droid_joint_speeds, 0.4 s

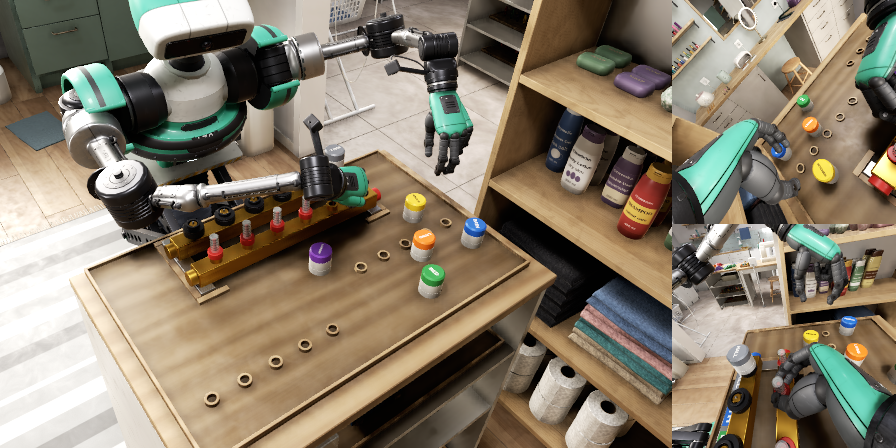R joints 105 12 -75 67 127 -79 -1, 485 121 973, -66 14 -74, 29 95 -8, 17, tips 16 30 125, 23 61 125, 6 63 126, -10 41 60, -21 40 54. L joints 136 70 -97 98 97 -73 11, 575 307 1023, 0 -1 -100, -94 33 0, 47, tips 15 -16 124, 24 -78 125, 6 -78 125, -10 -40 66, -21 -39 59. Torso joints 132. Base. Camera 1216 -487 1707, -57 49 -66, 60 80 6

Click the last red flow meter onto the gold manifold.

[-0.02, -0.01, 0.00, -0.02, -0.01, 0.00, -0.02, 0.98, 0.000, 0.000, 0.000, 0.000, 0.000, 0.000, 0.000, 0.000, 0.000, 0.000, 0.000, 0.000, 0.000, 0.000, 0.000, 0.00, 0.00, 0.00, 0.00, 0.00, 0.00, 0.00, 0.50, 0.000, 0.000, 0.000, 0.000, 0.000, 0.000, 0.000, 0.000, 0.000, 0.000, 0.000, 0.000, 0.000, 0.000, 0.000, 0.000, 0.000, 0.000, 0.000]
